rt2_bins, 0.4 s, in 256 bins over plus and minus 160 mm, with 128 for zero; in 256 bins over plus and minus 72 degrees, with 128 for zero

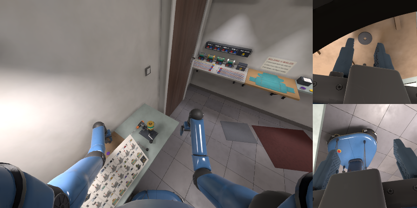R 507 -224 233, 0 0 -100, 0 -100 0, 94. L 527 434 50, 0 0 -100, 42 -91 0, 37. Base. Camera 110 2 962, 69 2 -72, 2 -100 0

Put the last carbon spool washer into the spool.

0 128 128 128 128 128 128 0 128 128 108 128 128 128 155 128 128 128
